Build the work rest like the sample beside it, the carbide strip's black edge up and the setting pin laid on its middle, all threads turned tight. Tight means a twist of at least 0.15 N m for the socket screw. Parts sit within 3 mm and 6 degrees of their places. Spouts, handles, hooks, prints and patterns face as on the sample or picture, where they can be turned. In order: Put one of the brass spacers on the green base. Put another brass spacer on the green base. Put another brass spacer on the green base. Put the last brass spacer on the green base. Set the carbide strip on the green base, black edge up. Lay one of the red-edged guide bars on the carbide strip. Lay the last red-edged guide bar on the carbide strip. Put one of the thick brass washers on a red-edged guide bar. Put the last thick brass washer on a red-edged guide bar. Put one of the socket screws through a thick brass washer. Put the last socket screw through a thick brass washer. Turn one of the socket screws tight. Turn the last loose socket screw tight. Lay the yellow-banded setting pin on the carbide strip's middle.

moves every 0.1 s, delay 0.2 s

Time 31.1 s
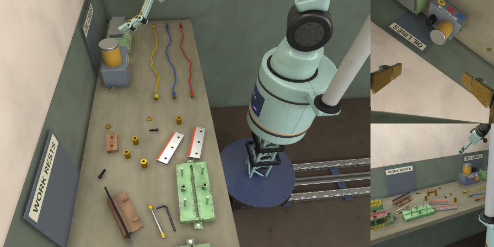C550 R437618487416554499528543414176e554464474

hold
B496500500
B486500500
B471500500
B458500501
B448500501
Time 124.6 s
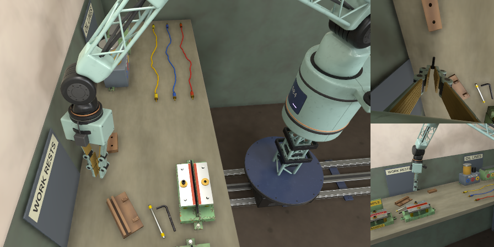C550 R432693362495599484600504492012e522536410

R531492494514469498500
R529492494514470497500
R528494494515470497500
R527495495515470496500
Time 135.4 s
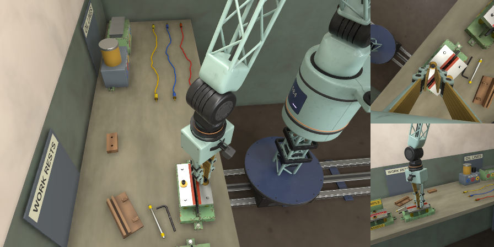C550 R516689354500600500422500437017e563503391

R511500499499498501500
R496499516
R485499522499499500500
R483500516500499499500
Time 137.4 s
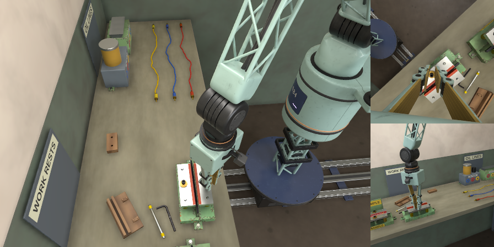C550 R522689349499600501431500427018e566502388

R490502500500498499500
R506501485
R518500481501499500500
R519501487500498501500
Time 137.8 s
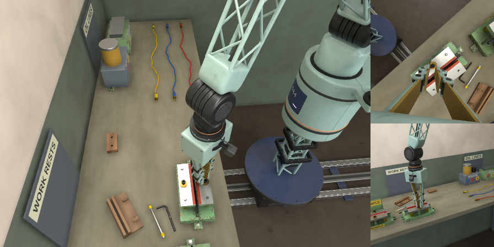C550 R516689353500600500433500426017e564503390

R511501500
R495500515499498500500
R482500520
R483500514500499499500
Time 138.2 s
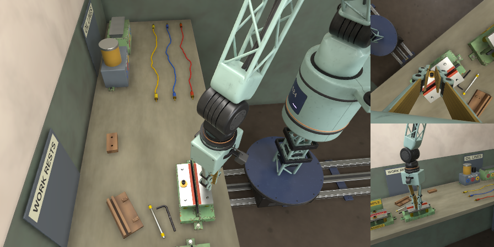C550 R522689350499600500435499424017e566502388

R492501503501499499500
R503501494501498500500
R508500492
R507500495
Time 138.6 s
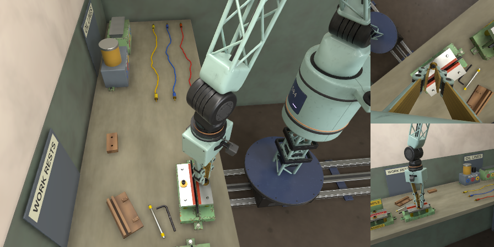C550 R517689353500600500436500423017e563502391

R503500497
hold
hold
R500500501500500500490
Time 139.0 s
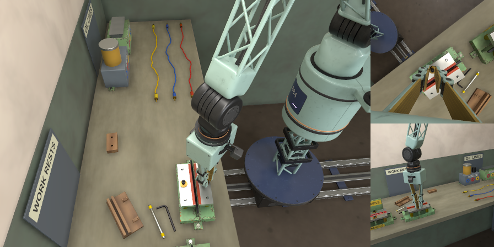C550 R519689351500600500437500422017e565502389

hold
hold
hold
hold
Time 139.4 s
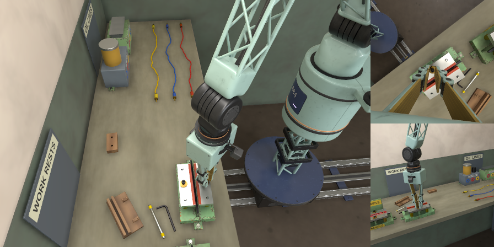C550 R519689351499600500437500422011e565502389

hold
R501500500500501500496
R501500500500511500500
R500500500500523499500
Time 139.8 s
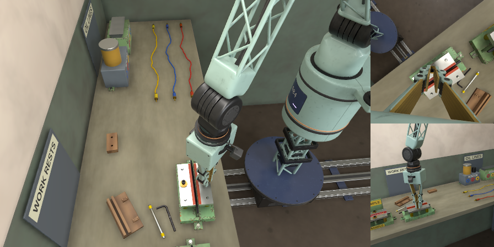C550 R519689351500600500437500422010e565502389

R500500500500529499500
R500500500500530500500
R501500500500530501500
R500500500500528500500
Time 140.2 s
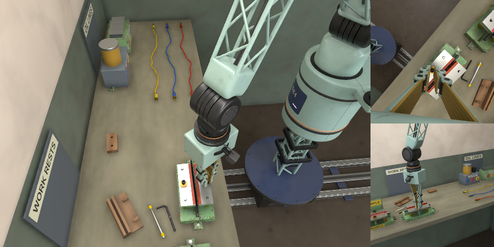C550 R519689351501600500416501446010e565502389

R500500500500522499500
R500500500500515500500
R500500500499512501500
R500500500499511501500
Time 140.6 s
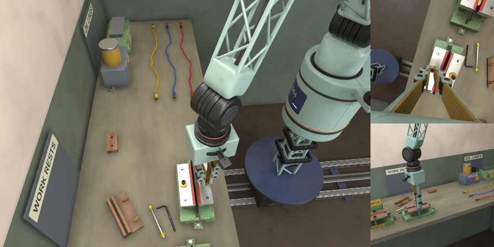C550 R519689351501600501403501478011e565502389

R500500500500511499500
R500500500501510499500
hold
R500500500499503501500
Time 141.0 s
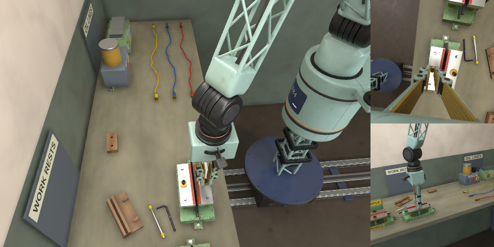C550 R519689351500600500400500492011e565502389

hold
hold
R500500500501501500510
hold
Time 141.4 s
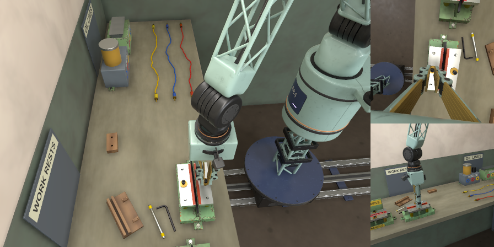C550 R519689351500600499400500496011e565502389

R500500500500500500500
hold
hold
hold
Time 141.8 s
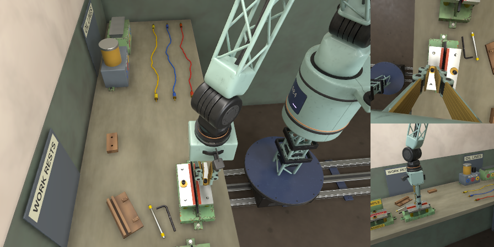C550 R519689351500600500400500496022e565502389

R500499500
R499492500500501500500
R495485499500503500500
R486483499499509500500
R477488498499515501500
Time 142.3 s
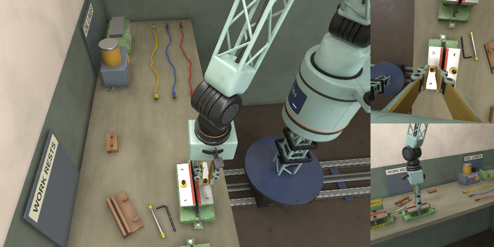C550 R518686351499600500400499498021e566500391

R473492497499518501500
R474494497500519500500
R474497497500519500500
R476501497500517500500
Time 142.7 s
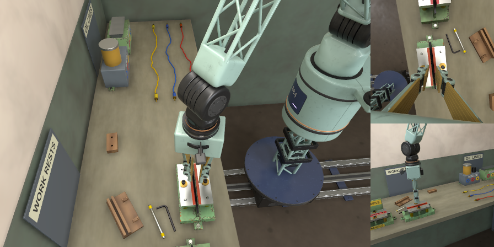C550 R509682350499600499402499519021e564500393

R485507498500512500500
R494511500501507500500
R499509500
R500504500500501501500
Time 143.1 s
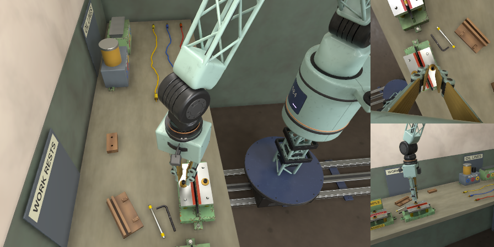C550 R501683349500600500408500540021e559504393

hold
hold
R502504503500500500495
R504509508
